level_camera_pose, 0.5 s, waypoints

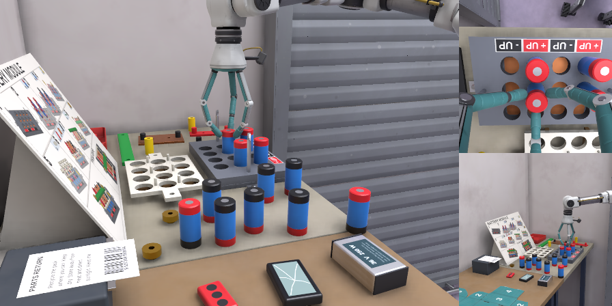R -4 244 896, -1 100 -3, -21 -4 -98, 31, tips 0 -21 198, 20 12 199, -19 11 199. Base. Camera 320, 0 31 95, 100 1 0
R499561474499600497479496402031t500500500i500500500m500500500 B500500500

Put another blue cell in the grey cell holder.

R497551459499600497479497402037t500496501i502501500m496502500
